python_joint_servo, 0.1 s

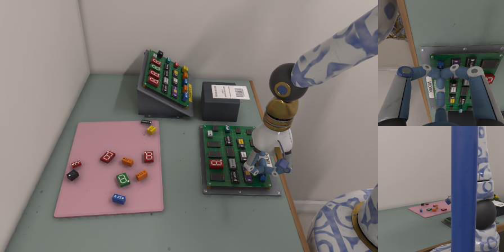R joints -3 6 -33 137 5 39 -3, 318 -142 45, 0 0 -100, 86 -51 0, 2, tips 0 -10 132, 7 4 131, -8 4 131. Torso joints 483. Base. Camera 526 374 594, -3 -78 -63, -100 -1 6
arm.servo_j([-0.050, 0.101, -0.576, 2.383, 0.089, 0.680, -0.060])
arm.gripper.move(0.002)
arm.move_thumb(0.000, -0.010, 0.132)
arm.move_index(0.007, 0.004, 0.131)
arm.move_middle(-0.008, 0.004, 0.131)
torso.move(0.483)
base.move(0.000, 0.000, 0.000)

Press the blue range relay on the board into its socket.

arm.servo_j([-0.043, 0.121, -0.572, 2.391, 0.109, 0.655, -0.080])
arm.gripper.move(0.000)
arm.move_thumb(0.000, -0.008, 0.131)
arm.move_index(0.004, 0.002, 0.130)
arm.move_middle(-0.005, 0.003, 0.129)
